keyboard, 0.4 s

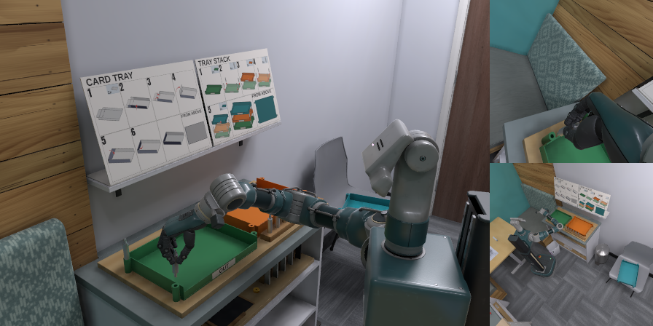R -174 621 923, -16 99 0, -99 -16 -3, 5, tips 15 36 124, 21 52 125, 3 60 125, -13 52 121, -28 54 109. Base. Camera 1566, 0 36 93, 100 0 0

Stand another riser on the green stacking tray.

> a1 f4 s1 x5
